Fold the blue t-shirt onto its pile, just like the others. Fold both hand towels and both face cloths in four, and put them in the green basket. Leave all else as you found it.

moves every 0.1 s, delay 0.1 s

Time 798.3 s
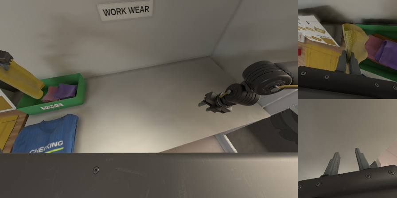C556 R573625318489595529585524453040e636533290 L296591359445583513583552518009e361531296 E500556

L486511498498500510500e496513501
L489509498498500508500e497511501
L493506499498500506500
L496503499
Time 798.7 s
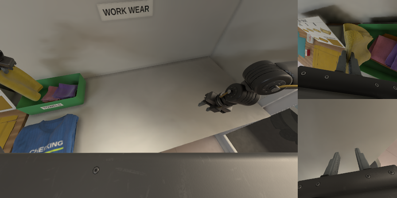C556 R573625318489595529585524453040e636533290 L291596358437577510577561516009e360535297 E500556

hold
hold
hold
hold
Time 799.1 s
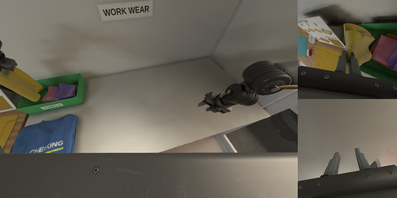C556 R573625318489595529585524453040e636533290 L291596358436576510577562516009e360535297 E500556

hold
hold
hold
hold
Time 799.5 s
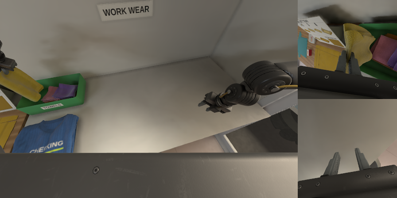C556 R573625318489595529585524453040e636533290 L291596358436576510577562516009e360535297 E500556

hold
hold
hold
hold
